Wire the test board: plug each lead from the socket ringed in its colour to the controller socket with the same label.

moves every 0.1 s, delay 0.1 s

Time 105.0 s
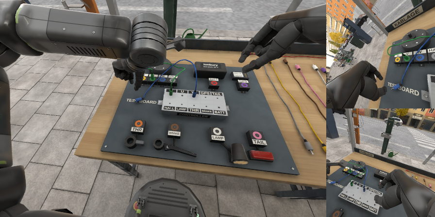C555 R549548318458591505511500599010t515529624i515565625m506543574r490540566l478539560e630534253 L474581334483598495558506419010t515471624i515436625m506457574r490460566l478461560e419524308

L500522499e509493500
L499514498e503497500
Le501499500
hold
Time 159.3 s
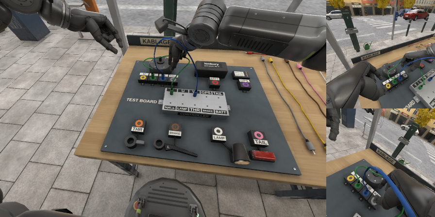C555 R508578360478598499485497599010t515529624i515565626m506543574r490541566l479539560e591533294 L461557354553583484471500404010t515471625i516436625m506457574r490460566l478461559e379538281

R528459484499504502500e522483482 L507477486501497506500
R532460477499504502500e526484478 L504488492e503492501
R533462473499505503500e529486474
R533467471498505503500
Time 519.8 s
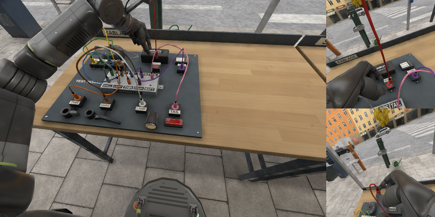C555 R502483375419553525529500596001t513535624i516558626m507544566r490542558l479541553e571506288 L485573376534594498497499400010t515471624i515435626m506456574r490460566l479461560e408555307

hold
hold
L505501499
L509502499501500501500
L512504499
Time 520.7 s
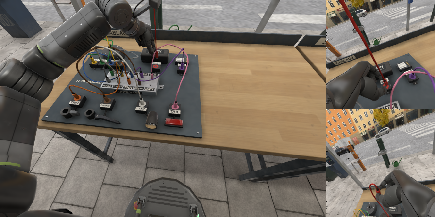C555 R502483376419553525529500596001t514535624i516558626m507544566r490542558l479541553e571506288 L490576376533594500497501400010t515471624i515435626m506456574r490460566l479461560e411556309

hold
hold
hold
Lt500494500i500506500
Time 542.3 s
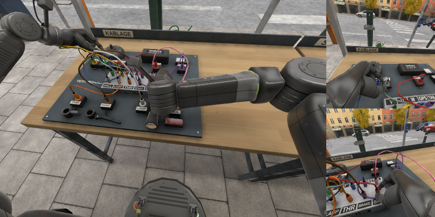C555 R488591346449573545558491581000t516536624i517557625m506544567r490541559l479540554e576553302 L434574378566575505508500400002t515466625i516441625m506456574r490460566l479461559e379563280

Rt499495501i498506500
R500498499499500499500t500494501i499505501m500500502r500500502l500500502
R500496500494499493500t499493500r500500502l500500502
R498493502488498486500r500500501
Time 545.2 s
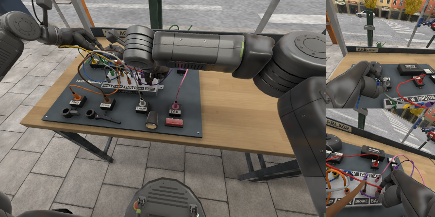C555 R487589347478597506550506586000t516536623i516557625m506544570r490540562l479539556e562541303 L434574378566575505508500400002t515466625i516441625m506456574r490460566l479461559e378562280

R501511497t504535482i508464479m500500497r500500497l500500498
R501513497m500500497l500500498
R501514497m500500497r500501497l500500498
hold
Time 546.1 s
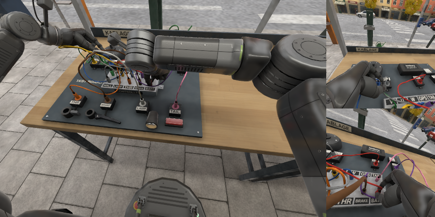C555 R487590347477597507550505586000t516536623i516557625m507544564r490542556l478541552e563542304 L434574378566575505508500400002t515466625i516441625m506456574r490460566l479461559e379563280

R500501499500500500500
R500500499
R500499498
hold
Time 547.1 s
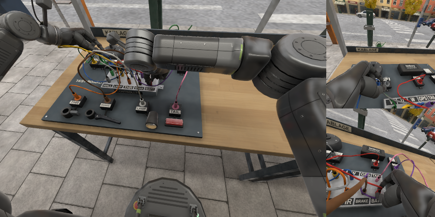C555 R487590347477597507551505586000t515536623i516557625m507545563r490543556l478541551e562542303 L434574377566575505508500400002t515466625i516441625m506456574r490460566l479461559e378562279

Rt500495501i499506500m500500506r500498505l501498508
R501499499t500494501i495506500m500500506r500499504
Rt500494501i497505500m500500504
Rt500497500i498502500r500500502
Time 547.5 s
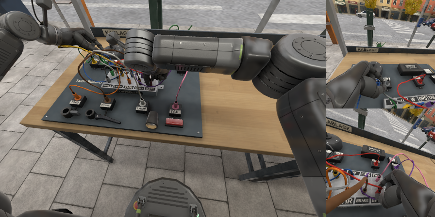C555 R487590347477597507550505586007t515532624i516563625m507544572r490541562l479539559e562542303 L434574378566575505508500400002t515466625i516441625m506456574r490460566l479461559e379562279

Rt500499500i499500500r500500502l500500501
R503495498t500499500i500501500r500500502 L501492499t500505500i500495500
R507488496r500500502 L501481499
R512480493i500501500 L501468499t500505500
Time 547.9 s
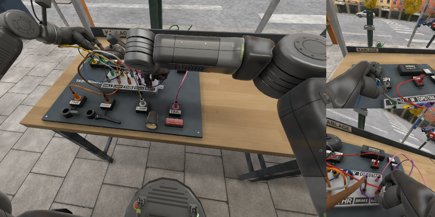C555 R487589346477597507550505586009t515530624i515564626m507544574r490541564l479539560e563542303 L434572377566575505508500400005t515468625i516439625m506456574r490460566l479461559e379562280

R516474489r500499501e515484496 L501459498i499498500
R518467488r500499501 L501454498e507484512
R519460488 L501450498e508481513
R519457488500499500500 L503451493500501501500i500499500
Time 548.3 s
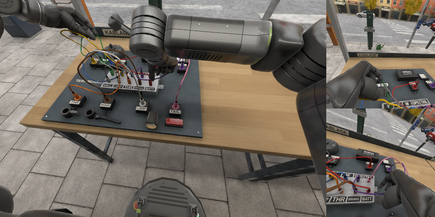C555 R493577343477597507550505586010t515529624i515565626m507544574r490540566l479539560e569536301 L434556377566575505508500400010t515471625i515436625m506456574r490460566l479461559e380558283

R521458488500498500500 L506458485500502503500
R527460487501496501500t500494500i500505500e527476486 L509465475500503505500t500505500i500495500
R536465483501495501500t500489500i500511500e538474480 L513474463500504507500t500510500i500489500e498491498
R544470479502493501500t500484500i500516500e548482476 L516480452500504509500t500515500i500485500e491490488
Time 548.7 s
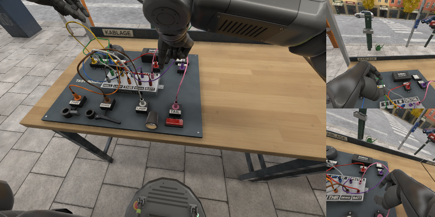C555 R503561338476597508547505588014t515526624i515567626m507544574r490540566l479539560e578527297 L436540370563578503505500400014t515474625i515433625m506456574r490460566l479461559e382551286

R551476476502492501500t500483500i500517500e555496473 L519487445500505511500t500517500i500483500
R555477475502492502500t500485500i500514500e557503469 L519489442500506511500t500516500i500485500
R555479475501492502500i500509500e555507465 L520492442499507511500
R554479475501491502500e552510461 L519492443500506511500
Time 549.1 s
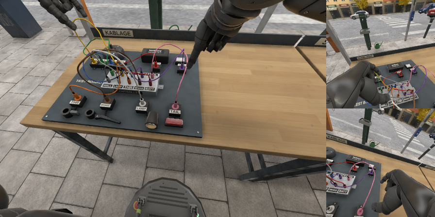C555 R524551329473596508537503593043t515507625i515587626m507544574r490540566l479539560e600523286 L443535348551586500498501400043t515493625i515413625m506456574r490460566l479461559e378547281

R555479475501491501500e550513457 L518493445500506511500
R556477474502491501500e544512453 L517492451500506510500
R556478474502491502500 L515494458500505508500
R554479475501492502500 L511496471500503506500
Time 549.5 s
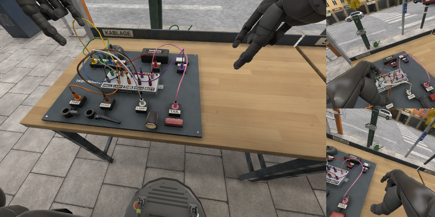C555 R546542319470595507525501597047t515504624i515589626m507544574r490540566l479539560e620528269 L449533327537593497490500400047t515496625i515411625m506456574r490460566l479461559e377543278

R553480476501492502500 L505497485
R546482479501493502500
R538485483501494501500
R526489488500495500500
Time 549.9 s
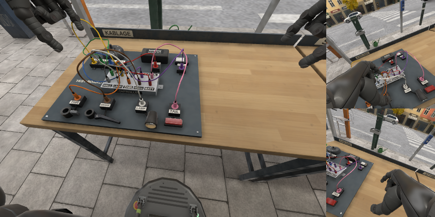C555 R566534310466594505515500599047t515504624i515589626m507544574r490540566l479539560e632535250 L450532322534594496489500401047t515496625i515411625m506456574r490460566l479461559e377541279

R512495494
R503498498
hold
hold
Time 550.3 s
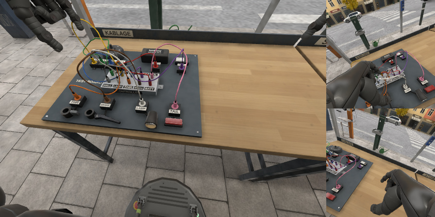C555 R571533308466594504511500599047t515504624i515589626m507544574r490540566l479539560e634537244 L450532322534594496488500401047t515496625i515411625m506456574r490460566l479461559e377541279

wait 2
R499500500
L500500500
R499500500
hold
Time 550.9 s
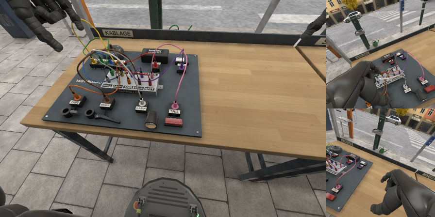C555 R571533308466594504511500599047t515504624i515589626m507544574r490540566l479539560e634537245 L450532322534594496488500401047t515496625i515411625m506456574r490460566l479461559e377541279

hold
hold
hold
hold
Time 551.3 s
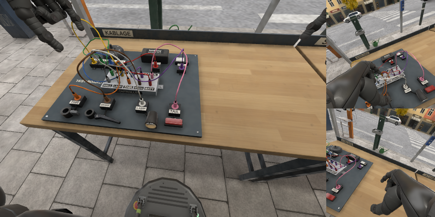C555 R571533308466594504511500599047t515504624i515589626m507544574r490540566l479539560e634537245 L450532322534594496488500401047t515496625i515411625m506456574r490460566l479461559e377541279

hold
hold
hold
hold
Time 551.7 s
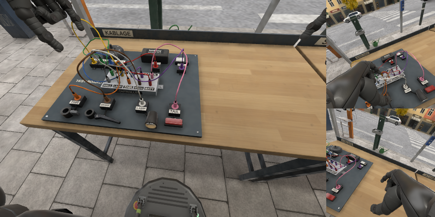C555 R571533308466594504511500599047t515504624i515589626m507544574r490540566l479539560e634537245 L450532322534594496488500401047t515496625i515411625m506456574r490460566l479461559e377541279

done
